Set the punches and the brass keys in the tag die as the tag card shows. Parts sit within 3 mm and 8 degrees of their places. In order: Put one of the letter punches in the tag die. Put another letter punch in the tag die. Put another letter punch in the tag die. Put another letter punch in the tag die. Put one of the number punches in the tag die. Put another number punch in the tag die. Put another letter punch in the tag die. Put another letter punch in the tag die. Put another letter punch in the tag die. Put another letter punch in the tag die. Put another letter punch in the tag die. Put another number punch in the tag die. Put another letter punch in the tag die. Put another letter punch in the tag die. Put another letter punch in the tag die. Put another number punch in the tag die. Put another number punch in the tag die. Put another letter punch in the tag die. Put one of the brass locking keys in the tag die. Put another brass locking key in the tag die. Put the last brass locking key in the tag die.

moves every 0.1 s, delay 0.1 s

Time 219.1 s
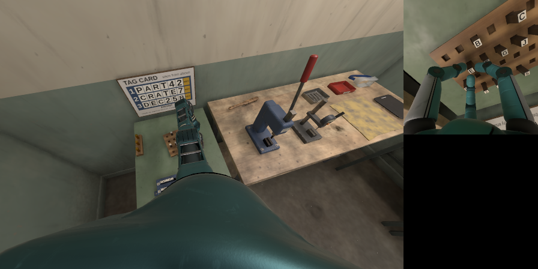C558 R491687367489599503417489555018t500483652i515509652m485509653e496610313

Rt500505500i496498500m505497499
R500501500t500499500i496497500m501499499
Rt500503498i496498498m505497497
Rt500506496i492496495m509495495
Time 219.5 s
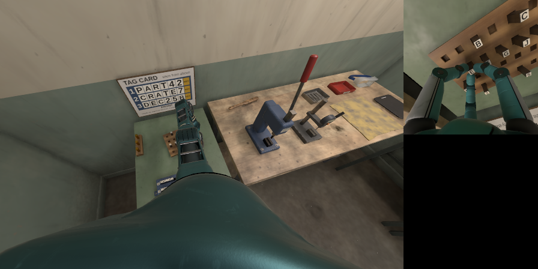C558 R491687368489599503417489555012t500486653i513507653m488507653e496609314

Rt500508497i492495495m510494495
R500498500t500506498i493496496m509495496
R500496500i494496497m508495496
R500494500m507495496
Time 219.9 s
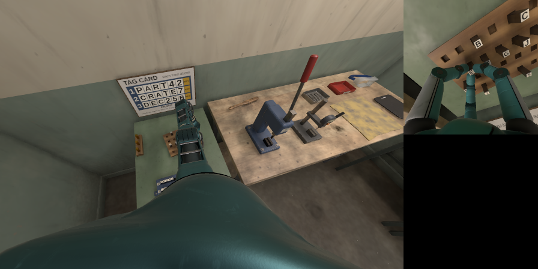C558 R491687367489599503417489555010t500486652i512507652m488507652e496610313

R500493500i494497497
hold
hold
hold
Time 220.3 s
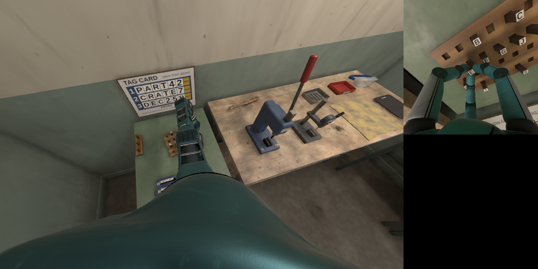C558 R491685368489599503417489555010t500486652i512507652m488507653e496611313

hold
R500497500
R500490500e500492500
R500483500e500483500
R500477500e500480499
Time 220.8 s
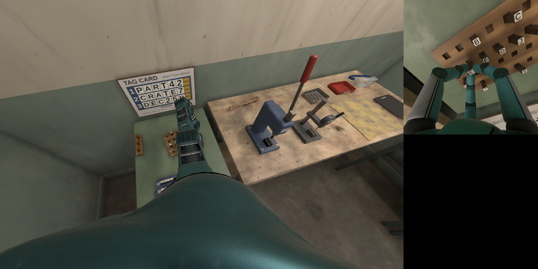C558 R491684367489599503417489555010t500486652i512507652m488507653e496611312

R500475499e501482498
R501476499e501481499
R500481500e500478501
R500489500e500479503
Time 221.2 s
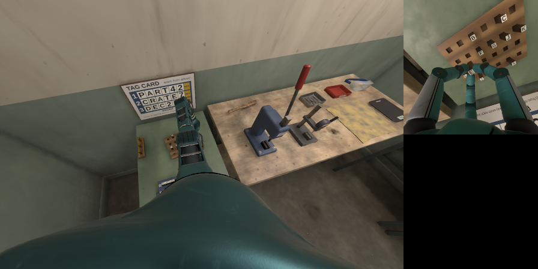C558 R491683368489599503417489555010t500486652i512507652m488507653e496612312

hold
Rm506495496
hold
hold
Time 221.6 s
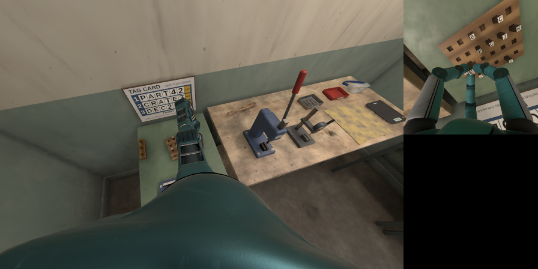C558 R491685367489599503417489555011t500486652i512507652m488507652e496611313

R500500500m506495497
R499500498500499500500
R498500495500495500500
R497500491502490500500m507495497
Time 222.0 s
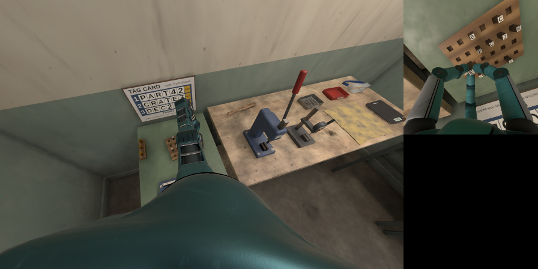C558 R491685367489599502416489553011t500487652i512507652m488507653e496613311

R496500487505486500500m507495496
R495500481505481500500m506495496
R492500474504475499500m506495496
R489500466501468498500m506495497
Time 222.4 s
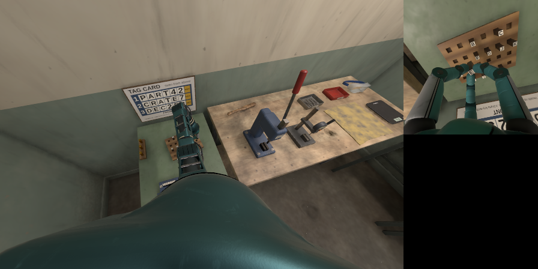C558 R489685362488599505407487535010t500487652i512507652m488507653e496624301

R486500458496463497500m506495497
R485500454495460497500m506495497
R485500454497459498500m506495497
R485500454499458499500m506495497
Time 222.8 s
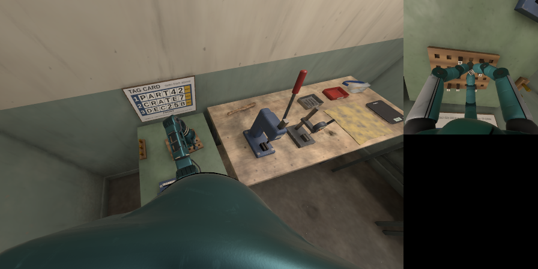C558 R484685344491600497402490483011t500487652i512507652m488507653e496636282

R486500455500458500500m506495497
R486500455501458501500m506494497
R485500455501458501500m506494497
R486501455500459500500m506494496
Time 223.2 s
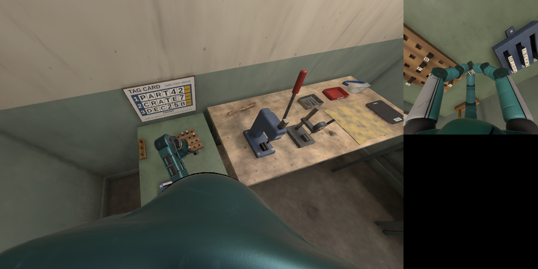C558 R477685322496600493438492422011t500487652i512507652m488507653e503645256

R486501455500459500500m506494496
R486500456500459501500m506494496
R486500457500460502500t500506497m506495497
R487501459500462502500m506495497
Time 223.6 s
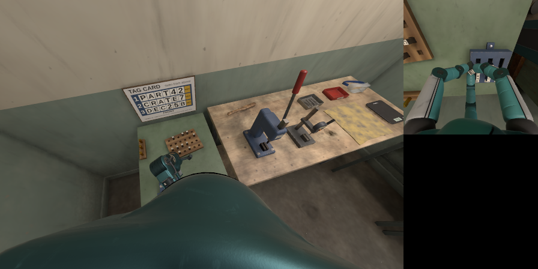C558 R472685304501600492488493401010t500487652i512507652m488507653e511647244

R488501463500465501500m506495497
R489501467499469501500m506494496
R490501470499473501500m506494496
R491502474499476501500m506494496
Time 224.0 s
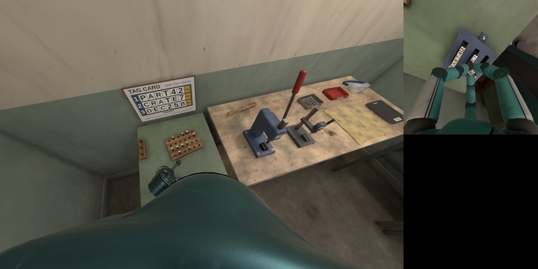C558 R466686286504600495545493411010t500487652i512507652m488507653e523645235

R492504478499479501500m506494497
R494507482499483501500m506494497
R496509486499488501500m506494497
R497509491500493501500m506494496
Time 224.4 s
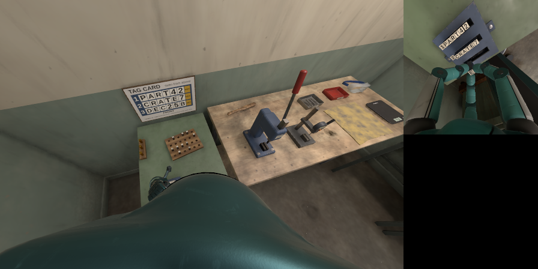C558 R463687278505600495568493427010t500487652i512507652m488507653e527644234

R499508495500496501500m506494496
R500505499m506494496
R500502500m506494497
Rm506494497
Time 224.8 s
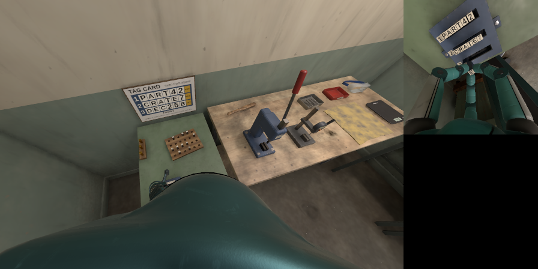C558 R463691275504600496573494432010t500487652i512507652m488507653e529644234

Rm506494497
Rm506494496
R501501500499503502500m506494496
R504504500497508507500m506494496
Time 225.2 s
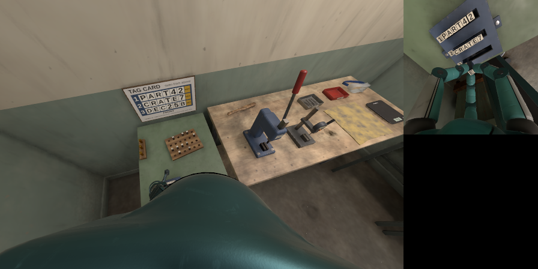C558 R462691275504600496573494432010t500487652i512507652m488507653e530644234

R505507500496509509500m506494497
R503510499498505505500m506494497
R500513499m506494497
R499513500m506494496
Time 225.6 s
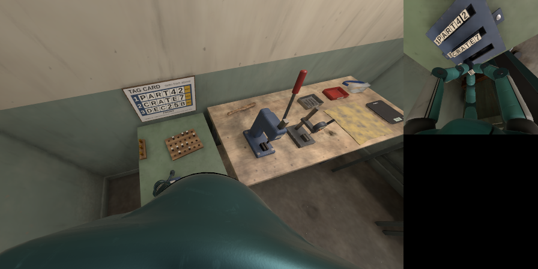C558 R463694275494599492566497425010t500487652i512507652m488507653e532642229

R499512501m506494496
R499510500m506494496
R499508499m506494496
R499506499i495497497m506494497
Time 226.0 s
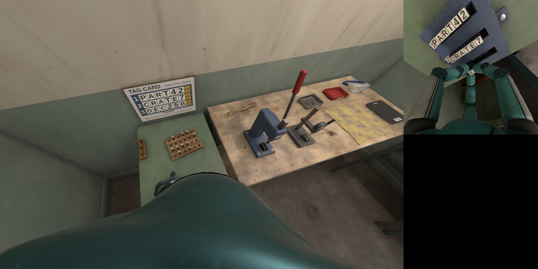C558 R463699275495599492566497425010t500487652i512507652m488507653e533642229

R499504500m506494497
R499504500m506494497
R499504500m506494496
Rm506494496
